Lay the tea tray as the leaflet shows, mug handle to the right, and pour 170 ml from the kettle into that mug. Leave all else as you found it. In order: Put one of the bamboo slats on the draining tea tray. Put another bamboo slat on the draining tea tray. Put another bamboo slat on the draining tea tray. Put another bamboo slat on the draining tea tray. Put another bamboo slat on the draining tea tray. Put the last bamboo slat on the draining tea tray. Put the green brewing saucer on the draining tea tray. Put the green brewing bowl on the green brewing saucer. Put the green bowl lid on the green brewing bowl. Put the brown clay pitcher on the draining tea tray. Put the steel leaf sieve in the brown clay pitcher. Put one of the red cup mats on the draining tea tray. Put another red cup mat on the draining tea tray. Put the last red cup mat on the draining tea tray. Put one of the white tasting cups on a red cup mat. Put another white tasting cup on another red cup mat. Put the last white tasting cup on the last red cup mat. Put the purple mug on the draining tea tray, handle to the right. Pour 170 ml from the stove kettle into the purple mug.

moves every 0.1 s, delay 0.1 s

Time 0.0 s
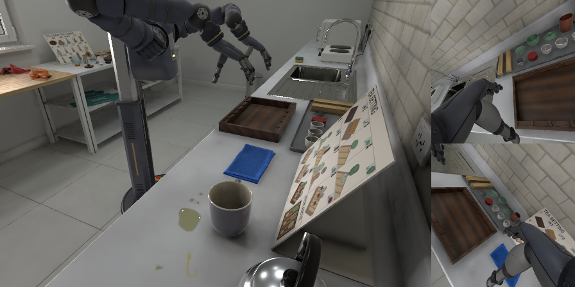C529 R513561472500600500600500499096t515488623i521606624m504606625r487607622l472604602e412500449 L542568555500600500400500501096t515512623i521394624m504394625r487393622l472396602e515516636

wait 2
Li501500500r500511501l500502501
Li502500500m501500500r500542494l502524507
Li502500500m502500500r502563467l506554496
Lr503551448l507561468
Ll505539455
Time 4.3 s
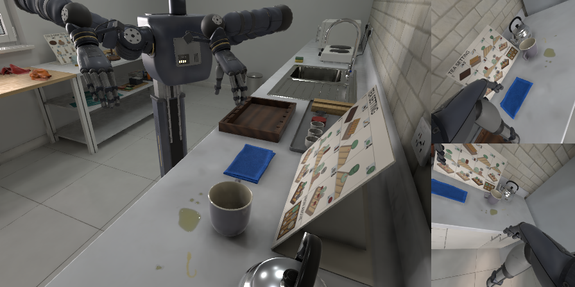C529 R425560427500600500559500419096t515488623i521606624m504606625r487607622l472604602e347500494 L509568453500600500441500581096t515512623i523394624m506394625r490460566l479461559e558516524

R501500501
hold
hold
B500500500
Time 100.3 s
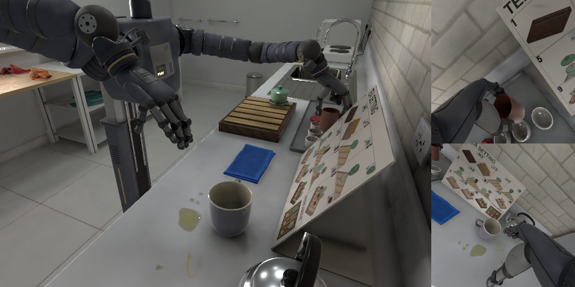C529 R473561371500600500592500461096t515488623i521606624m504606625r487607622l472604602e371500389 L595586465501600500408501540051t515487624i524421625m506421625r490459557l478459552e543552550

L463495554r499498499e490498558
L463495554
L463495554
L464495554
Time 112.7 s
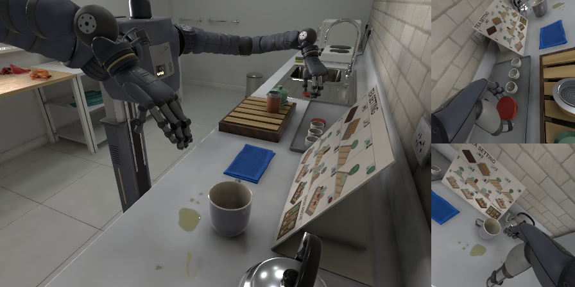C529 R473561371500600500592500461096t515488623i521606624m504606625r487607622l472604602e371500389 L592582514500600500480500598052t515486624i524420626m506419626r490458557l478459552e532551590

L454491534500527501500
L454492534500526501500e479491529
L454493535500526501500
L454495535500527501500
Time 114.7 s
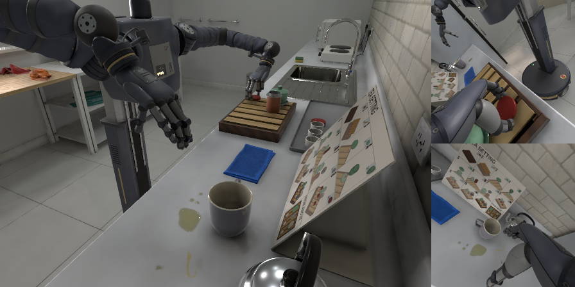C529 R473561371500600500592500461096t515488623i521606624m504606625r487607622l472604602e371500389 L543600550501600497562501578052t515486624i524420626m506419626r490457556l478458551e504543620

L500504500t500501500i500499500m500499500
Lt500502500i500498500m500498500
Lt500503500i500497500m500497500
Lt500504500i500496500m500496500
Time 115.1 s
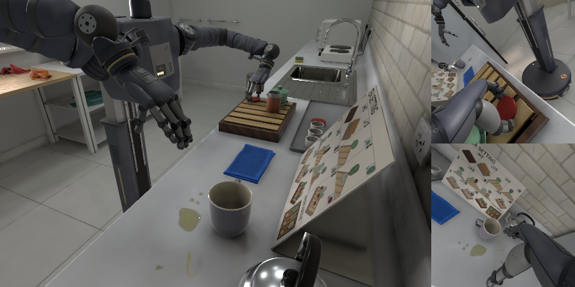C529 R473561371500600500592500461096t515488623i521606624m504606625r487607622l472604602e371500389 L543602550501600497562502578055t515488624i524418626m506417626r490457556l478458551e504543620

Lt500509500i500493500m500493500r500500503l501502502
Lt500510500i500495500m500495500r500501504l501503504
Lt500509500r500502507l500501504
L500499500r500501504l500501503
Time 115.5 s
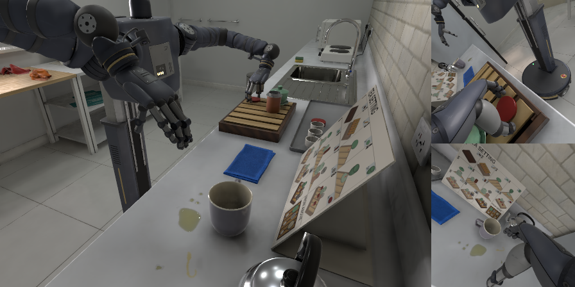C529 R473561371500600500592500461096t515488623i521606624m504606625r487607622l472604602e371500389 L543602550501600497562502578069t515495625i524411626m506411626r490458558l478460553e504544620

L500493500t500499500r500499503
L500483500t500497500r500500502l500500502
L503467497r500500502l500500502
L508455493500499500500
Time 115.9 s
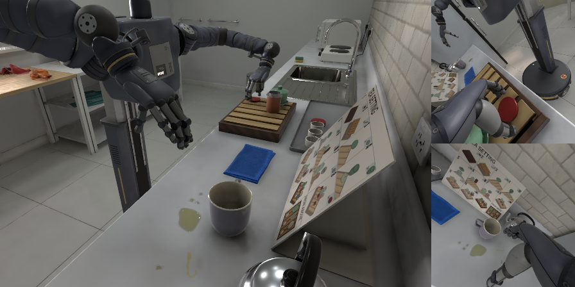C529 R473561371500600500592500461096t515488623i521606624m504606625r487607622l472604602e371500389 L543599550501600497562502578072t515498625i524411626m507410626r490458563l478461556e504543620

L519453485500495500500r500500502l501500502
L530458477500491501500r500501501e529506479
L540473470501483501500r500501501e531508475
L545488466501477500500l500500501e529508474
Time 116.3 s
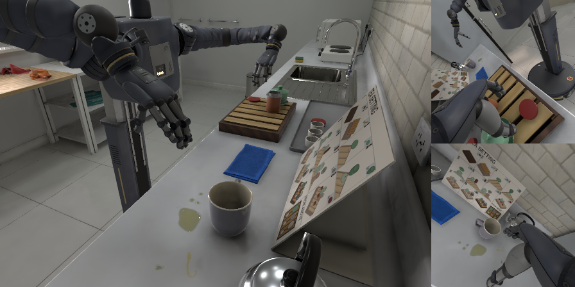C529 R473560371500600500592500461096t515488623i521606624m504606625r487607622l472604602e371500389 L551580544501600497557502582071t515496625i524411626m506410626r490459566l479460558e511544615

L546501464501475500500
L546507464501474500500
L546510464500473500500
L547511465500473500500
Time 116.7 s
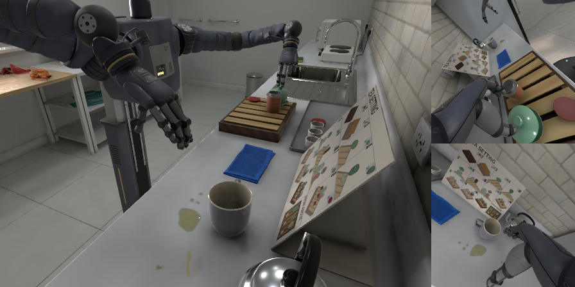C529 R473561371500600500592500461096t515488623i521606624m504606625r487607622l472604602e371500389 L571578529500600499524501597071t515496625i524411626m506410626r490460566l478460559e524548603

L547512465501474500500
L546514465501474499500
L543522467501475499500e516503469
L538531471500477499500
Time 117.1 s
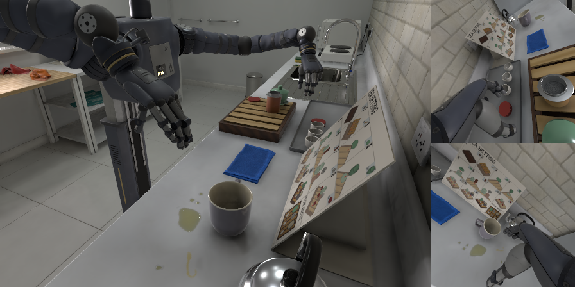C529 R473561371500600500592500461096t515488623i521606624m504606625r487607622l472604602e371500389 L592582514499600500485500599071t515496625i524411626m506410626r490460566l478460559e533551589

L529541479500486499500
L518547487500495499500
L509539494
L503526499
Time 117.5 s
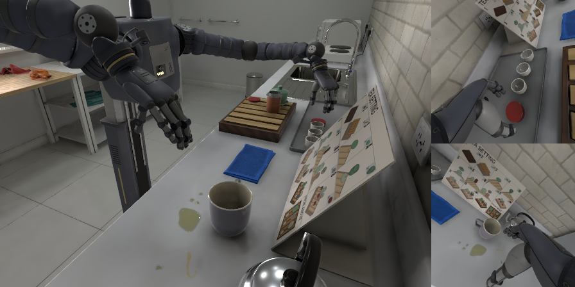C529 R473561371500600500592500461096t515488623i521606624m504606625r487607622l472604602e371500389 L604598504499600500464500593071t515496625i524411626m506410626r490460566l478460559e538556577

L501513501
hold
hold
hold
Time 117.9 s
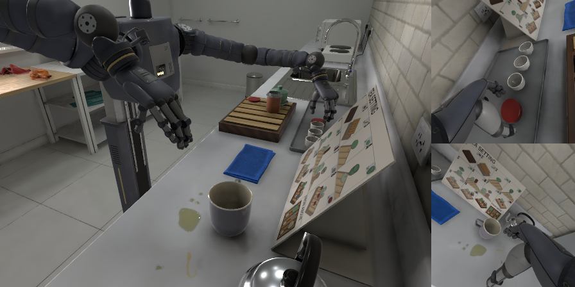C529 R473560371500600500592500461096t515488623i521606624m504606625r487607622l472604602e371500389 L605605504499600500464500593071t515496625i524411626m506410626r490460566l478460559e537559576

L499507500
L499512500t500496500i500504500m500504500
L499514500t500489500i500511500m500512500
L500511500t500489500i500511500m500512500
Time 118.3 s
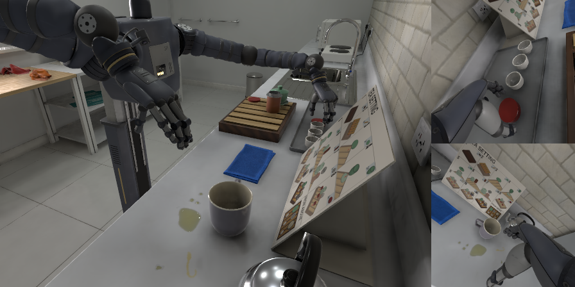C529 R473561371500600500592500461096t515488623i521606624m504606625r487607622l472604602e371500389 L605607504500600500464500593069t515496625i524412626m506411626r490460566l478460559e537560576

L500507500t499500500i499500500m500501500
Lt500496500i499500500m500501499r500500499
Lt500491499i499503499m500503498r500500497l501500498
Lt501488499i500506500m500506499
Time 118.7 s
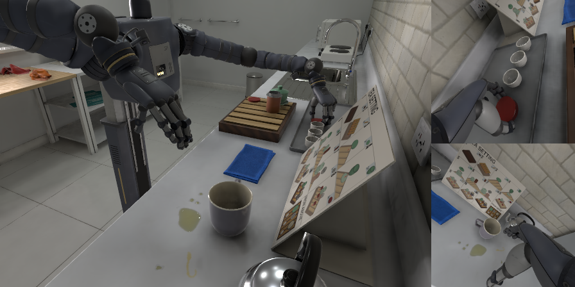C529 R473561371500600500592500461096t515488623i521606624m504606625r487607622l472604602e371500389 L605611504500600500464500593056t515490625i523418626m506418626r490460566l478460559e537561575

Li500505500r500500497l501500497
Lt500489499i500507500m500508499r500500497
L500498500l501500498
L500492500t500488499r500500497l500500498
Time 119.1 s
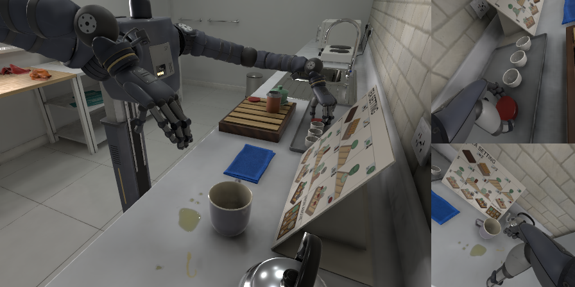C529 R473561371500600500592500461096t515488623i521606624m504606625r487607622l472604602e371500389 L605611504500600500464500593052t515487624i524420626m506420625r490460562l479460556e537561575

L499484500l500500498
L496469501
L492456503r500499497l500499498e500481512
L482449506e498476520
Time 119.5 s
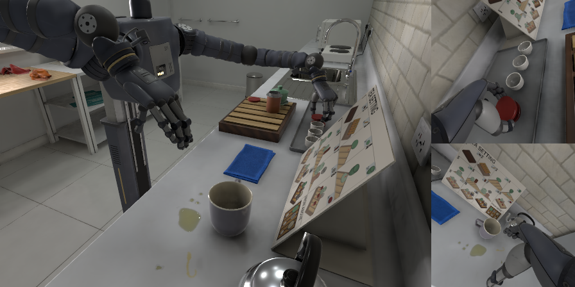C529 R473561371500600500592500461096t515488623i521606624m504606625r487607622l472604602e371500389 L604603504500600500464500593052t515487625i524421626m507420625r490460559l479460554e537559577

L470450509500502500500
L458459513500504500500r500499499l500499498
L450470515500506501500
L444482517500507501500
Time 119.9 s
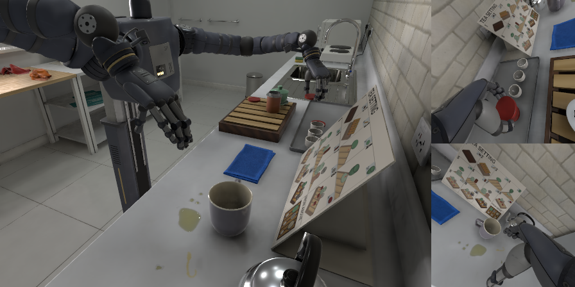C529 R473561371500600500592500461096t515488623i521606624m504606625r487607622l472604602e371500389 L592583507501600500466500594052t515487625i524421626m507420625r490459557l478459552e534550588

L441489518500508501500t501488499r499499499
L440493518500508501500
L440495517500507501500
L440498517500507501500
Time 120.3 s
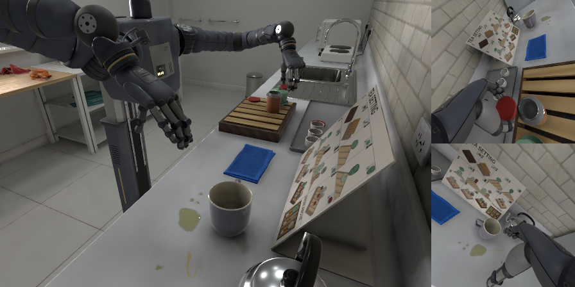C529 R473561371500600500592500461096t515488623i521606624m504606625r487607622l472604602e371500389 L567577514501600500477500597052t515487625i524421626m507420625r490458556l478458551e523547603

L440503517500507501500
L445517516500507501500
L452530514500505501500
L466541510500503502500
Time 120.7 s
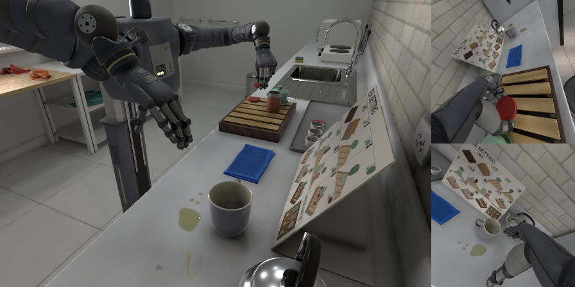C529 R473561371500600500592500461096t515488623i521606624m504606625r487607622l472604602e371500389 L542579521501600500486500599052t515487625i524421626m507420625r490458556l478458551e509543617

L481544506
L492535502
L498522500
L500511500
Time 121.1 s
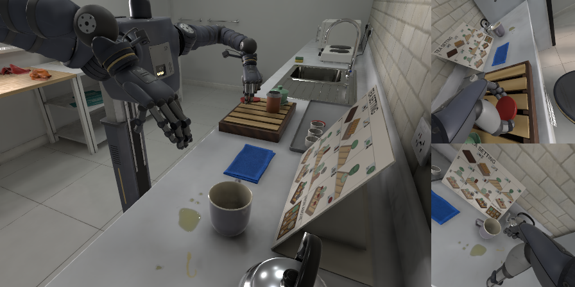C529 R473561371500600500592500461096t515488623i521606624m504606625r487607622l472604602e371500389 L532596524499600500489500599052t515487625i524421626m507420625r490458556l478458551e502541621

hold
hold
hold
L501503500501500500500
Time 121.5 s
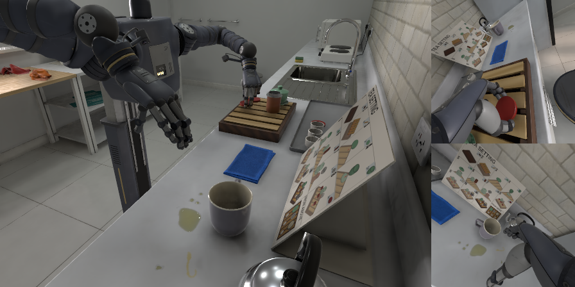C529 R473561371500600500592500461096t515488623i521606624m504606625r487607622l472604602e371500389 L532599524499600500489500599052t515487625i524421626m507420625r490458556l478458551e502542621

L501507500501500501500
L500509499
L500508500t501491499i499504499m500505499r500499500
L500506500t500497500i500501500m500502500
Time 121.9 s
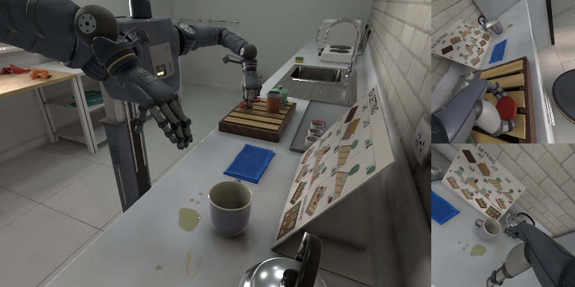C529 R473561371500600500592500461096t515488623i521606624m504606625r487607622l472604602e371500389 L532601524498600501489499599052t515487625i524421626m507420625r490458556l478458551e503543621

L500503500t500501500i500499500m500499500r500501500
Lt500502500i500498500m500497500r500501500
Lt500502500i500496500m500496500
Lt500503500i500495500m500494500
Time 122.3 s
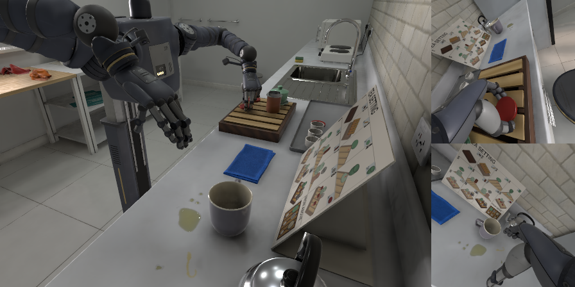C529 R473560371500600500592500461096t515488623i521606624m504606625r487607622l472604602e371500389 L532602524499600500489499599055t515490625i524421626m507420625r490458556l478458551e503543621

Lt500507500i500488500m500490501r500500503l500501504
Lt500505500i500488500m500490501r500501503l500501503
Li500489500m500491501r500501507l501502506
L500501500i500498500m500492501l500500503
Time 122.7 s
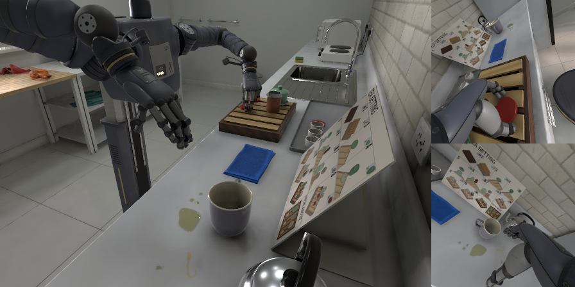C529 R473561371500600500592500461096t515488623i521606624m504606625r487607622l472604602e371500389 L532602524498600500489499599068t515495625i524410626m506414625r490459558l478459553e503543621

L500494500i500502500m500493501l500500503
L501483500i500504500m500494500r500500502l500500502
L506465499m500501500r500500502
L513451497m500504500r500500502
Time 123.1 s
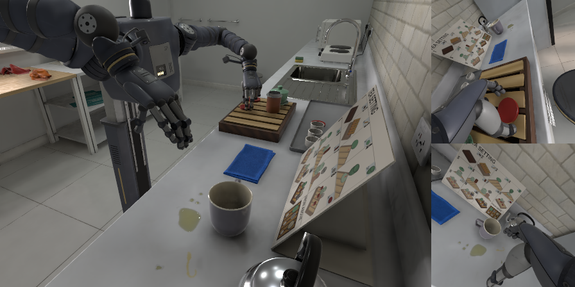C529 R473561371500600500592500461096t515488623i521606624m504606625r487607622l472604602e371500389 L532599524498600501489499599074t515496625i524409626m506406626r490459564l478460557e503542621

L528451491500498500500m500505500l501500501e521503487
L544461486500496500500e532506477
L557479483500495500500
L563496482500493500500l500501501
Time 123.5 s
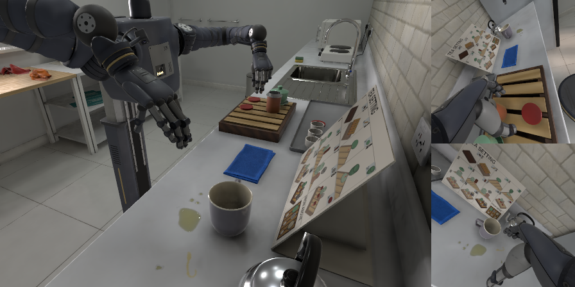C529 R473560371500600500592500461096t515488623i521606624m504606625r487607622l472604602e371500389 L544579521499600501486499599071t515496625i524410626m506410625r490459566l479460559e511543615

L564507481500492499500
L564512482500492499500
L564513482500493499500e528509462
L564515482500493498500e525507461
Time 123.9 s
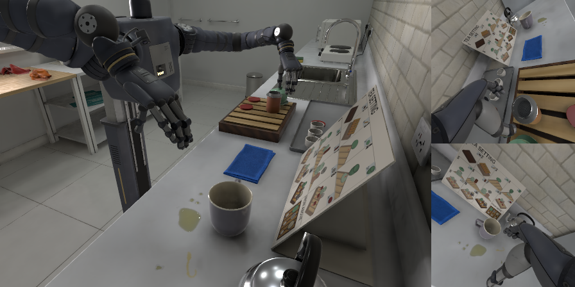C529 R473561371500600500592500461096t515488623i521606624m504606625r487607622l472604602e371500389 L572580513498600500476499597071t515496625i524410626m506411625r490459566l478461560e525549600

L561523482500492498500e522508460
L555533484500492498500
L541543488
L526549493
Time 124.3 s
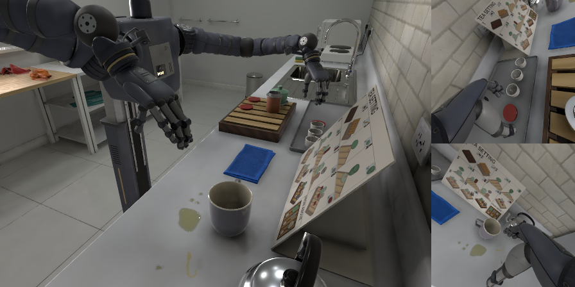C529 R473561371500600500592500461096t515488623i521606624m504606625r487607622l472604602e371500389 L598589506498600500465500594071t515496625i524410626m506411625r490459566l478461560e536553583

L514541498
L505528501
L501514501500499499500
hold
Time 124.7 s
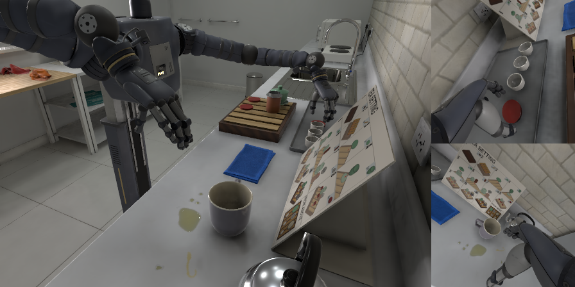C529 R473561371500600500592500461096t515488623i521606624m504606625r487607622l472604602e371500389 L605606504499600500464500593071t515496625i524410626m506411625r490459566l478461560e537559576

hold
hold
L500507500
L500512500t500497500i500503500m500504500
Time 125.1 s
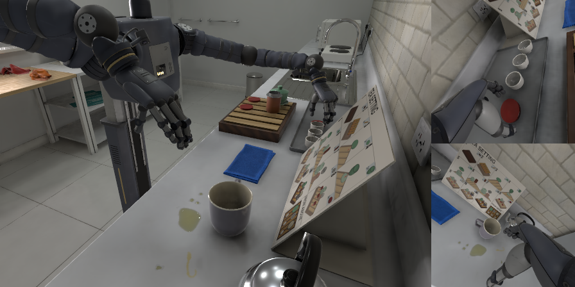C529 R473561371500600500592500461096t515488623i521606624m504606625r487607622l472604602e371500389 L605607504500600500464500593071t515496625i524410626m506411625r490459566l478461560e537560576

L500514500t500489500i500511500m500512500
L500511500t500489500i500511500m500512500
L499506500t500490500i500509500m500505500
L499502500t500502500i500501500
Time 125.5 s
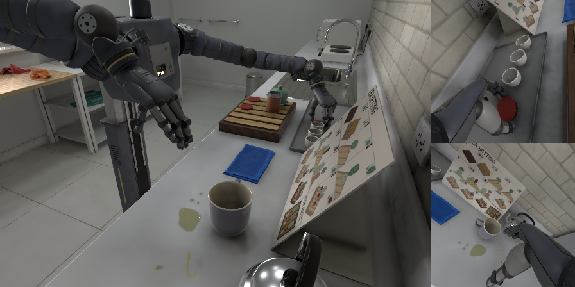C529 R473561371500600500592500461096t515488623i521606624m504606625r487607622l472604602e371500389 L605612504500600500463500593054t515489625i524419626m506420626r490459566l478461560e536562575

Lt500497500i500501500m500503500l501500499
Lt501492499i500503499m500505499r500500497l501499498
Lt501488499i499504499m500506499l501500497
Lr500500497l501500497
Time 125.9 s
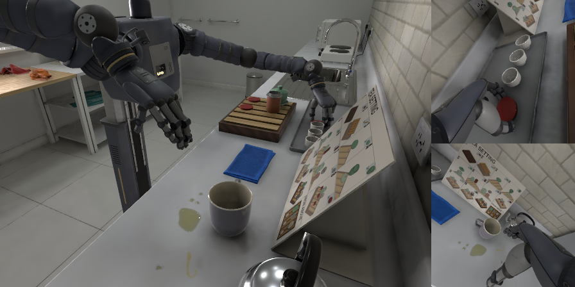C529 R473561371500600500592500461096t515488623i521606624m504606625r487607622l472604602e371500389 L605612504500600500463500593053t515489625i524421626m506420625r490459565l479461559e536562575

L500501501t500488499i499506500m500508499r500500497l501500497
L500494501r500500497
L499483500r500500497l500500498
L495465500r500500497l500500498e503482508
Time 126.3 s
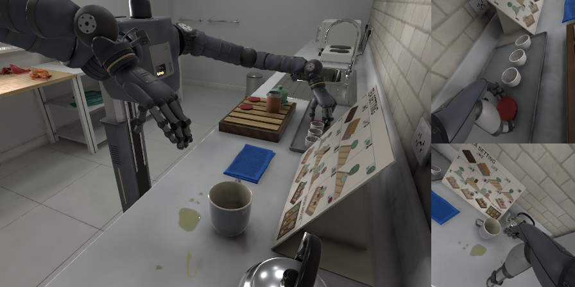C529 R473561371500600500592500461096t515488623i521606624m504606625r487607622l472604602e371500389 L605611504500600500464500593052t515488624i523421625m506421626r490460561l479461555e536562575

L489450500
L476445499500502500500i500505499r500499497l500499498
L463449498500505500500
L451460498500509500500
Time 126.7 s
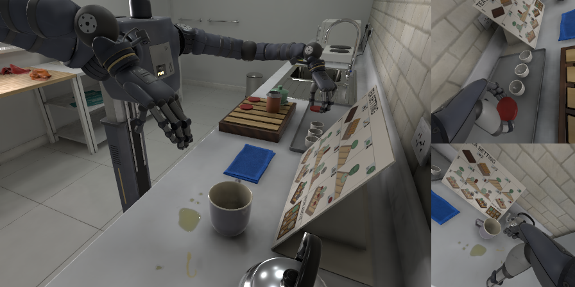C529 R473561371500600500592500461096t515488623i521606624m504606625r487607622l472604602e371500389 L600593503500600500465500594052t515488625i524422626m506421626r490460558l479461553e536554581

L442472498500512501500
L437482497500513501500r499499499l500499499
L435489497500514501500e489495521
L433493497500514501500e489496519
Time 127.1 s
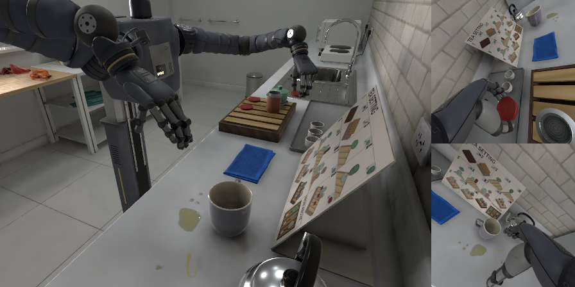C529 R473561371500600500592500461096t515488623i521606624m504606625r487607622l472604602e371500389 L576579502501600500480500598052t515488625i524422625m506421626r490459557l479460552e532550591

L433493496500514501500r500498499l500499500e491496515
L433494496500514501500
L434498497500513501500
L437511497500512501500
